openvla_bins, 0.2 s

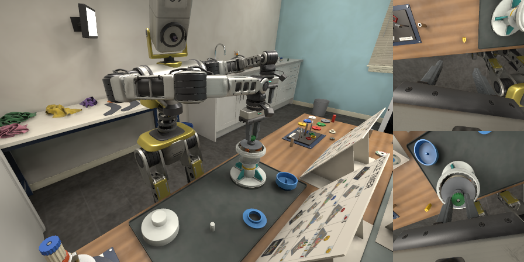R 224 22 766, 3 90 44, -86 25 -44, 27. L 338 -145 953, 4 90 44, -93 20 -32, 70. Base. Camera 578, -3 -90 -44

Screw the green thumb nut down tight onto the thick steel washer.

128 128 128 131 199 164 0 128 128 128 128 128 128 161 128 128 128
